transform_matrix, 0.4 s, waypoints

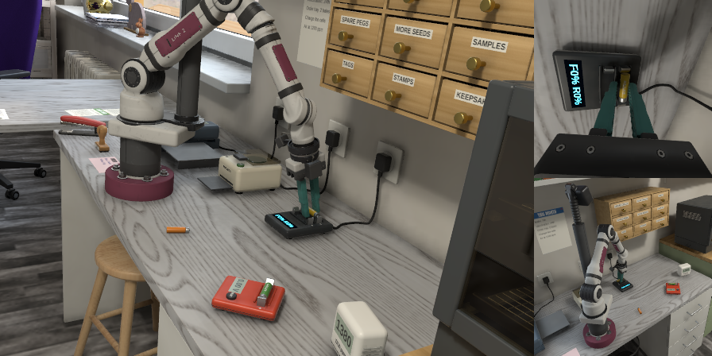R 21 445 47, -20 19 -96, -68 68 28, 18. Camera 1168 592 517, -92 -21 -33, -26 96 11
matrix: -0.707 -0.680 -0.196 0.021 -0.707 0.680 0.194 0.445 0.001 0.275 -0.961 0.047; gripper: 0.018

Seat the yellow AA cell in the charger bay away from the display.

matrix: -0.706 -0.680 -0.197 0.022 -0.708 0.679 0.194 0.444 0.001 0.277 -0.961 0.055
